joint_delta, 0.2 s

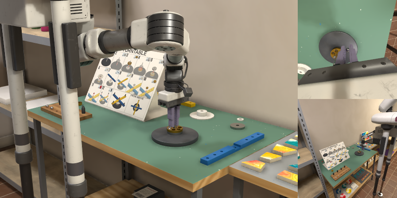R joints 87 105 -108 135 88 -66 -45, 545 -135 84, 0 0 -100, -100 -2 0, 12. Torso joints 688. Base. Camera -483 -1117 603, 65 70 -29, 73 -68 -2

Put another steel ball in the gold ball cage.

R459483495466493497511488 B500500500
